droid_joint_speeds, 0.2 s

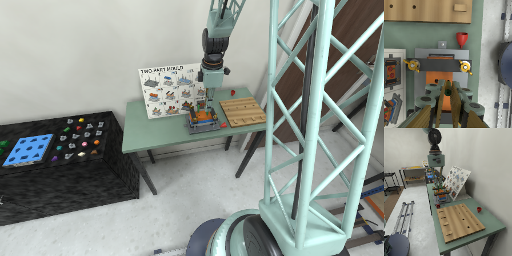R joints 1 29 121 0 30 95, 661 -16 154, 0 0 -100, -99 10 0, 11. Torso joints 161. Camera 55 195 726, 63 -13 -76, -20 -98 0

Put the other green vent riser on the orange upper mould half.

[0.01, 0.03, 0.02, 0.00, -0.05, -0.01, 1.00, 0.000]
